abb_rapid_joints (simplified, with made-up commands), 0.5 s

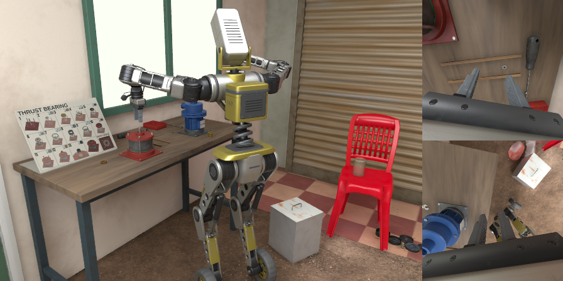R joints 101 55 -81 105 -79 105 94, 420 -249 262, 0 0 -100, -67 -75 0, 24. L joints 110 51 -123 81 -75 75 -59, 506 341 132, 0 0 -100, 100 10 0, 51. Torso joints 399. Base. Camera -1300 850 591, 84 -45 -31, -48 -88 0
T_ROB_R: MoveAbsJ [100.6,55.0,-80.9,104.9,-79.3,105.5,93.5], v10, fine, tool0;
T_ROB_R: g_MoveTo 23.7;
T_ROB_L: MoveAbsJ [109.7,50.5,-123.1,81.4,-75.0,74.8,-59.2], v10, fine, tool0;
T_ROB_L: g_MoveTo 51.3;
Set_torso [399.3];
Set_base [0.0,0.0,0.0];

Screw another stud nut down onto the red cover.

T_ROB_R: MoveAbsJ [100.6,55.2,-80.9,104.9,-79.3,105.5,93.5], v80, fine, tool0;
T_ROB_L: MoveAbsJ [109.7,50.6,-123.1,81.6,-75.1,74.8,-59.0], v100, fine, tool0;
Set_base [0.2,0.0,-4.4];
